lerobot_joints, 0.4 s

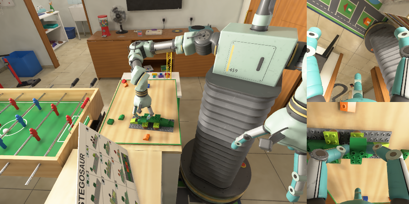R joints 54 74 -66 120 -136 104 -75, 355 -392 90, 0 0 -100, -7 -100 0, 92, tips 0 -25 147, 21 13 146, -98 57 126. L joints 111 26 -98 81 -110 117 -74, 529 137 340, 0 0 -100, 0 -100 0, 142, tips 0 82 147, 71 -41 147, -71 -41 147. Torso joints 370. Base. Camera 862 31 708, -64 -45 -62, -54 84 -5
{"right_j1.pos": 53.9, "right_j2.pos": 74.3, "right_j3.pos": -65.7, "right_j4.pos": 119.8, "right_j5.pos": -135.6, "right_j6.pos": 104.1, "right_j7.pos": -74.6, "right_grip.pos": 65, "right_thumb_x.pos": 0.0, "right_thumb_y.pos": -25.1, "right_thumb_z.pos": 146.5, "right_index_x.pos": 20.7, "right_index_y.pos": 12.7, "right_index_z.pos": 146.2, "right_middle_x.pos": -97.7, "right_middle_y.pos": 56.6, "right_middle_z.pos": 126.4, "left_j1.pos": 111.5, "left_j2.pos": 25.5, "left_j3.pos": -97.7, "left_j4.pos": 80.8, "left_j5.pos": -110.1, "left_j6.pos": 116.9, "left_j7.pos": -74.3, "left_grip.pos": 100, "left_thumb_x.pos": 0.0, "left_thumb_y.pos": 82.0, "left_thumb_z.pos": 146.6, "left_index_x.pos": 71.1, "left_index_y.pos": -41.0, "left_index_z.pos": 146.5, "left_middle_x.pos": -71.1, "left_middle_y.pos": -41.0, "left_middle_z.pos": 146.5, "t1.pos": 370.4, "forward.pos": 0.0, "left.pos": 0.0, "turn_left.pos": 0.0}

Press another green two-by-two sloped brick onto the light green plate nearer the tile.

{"right_j1.pos": 53.4, "right_j2.pos": 74.0, "right_j3.pos": -65.9, "right_j4.pos": 119.6, "right_j5.pos": -135.7, "right_j6.pos": 103.3, "right_j7.pos": -74.8, "right_grip.pos": 54, "right_thumb_x.pos": 0.0, "right_thumb_y.pos": -18.8, "right_thumb_z.pos": 144.1, "right_index_x.pos": 15.1, "right_index_y.pos": 6.0, "right_index_z.pos": 143.7, "right_middle_x.pos": -97.2, "right_middle_y.pos": 56.7, "right_middle_z.pos": 126.8, "left_j1.pos": 111.5, "left_j2.pos": 25.5, "left_j3.pos": -97.7, "left_j4.pos": 80.8, "left_j5.pos": -110.1, "left_j6.pos": 116.9, "left_j7.pos": -74.3, "left_grip.pos": 100, "left_thumb_x.pos": 0.0, "left_thumb_y.pos": 82.0, "left_thumb_z.pos": 146.6, "left_index_x.pos": 71.1, "left_index_y.pos": -41.0, "left_index_z.pos": 146.5, "left_middle_x.pos": -71.1, "left_middle_y.pos": -41.0, "left_middle_z.pos": 146.5, "t1.pos": 370.4, "forward.pos": -0.1, "left.pos": 0.1, "turn_left.pos": 0.0}
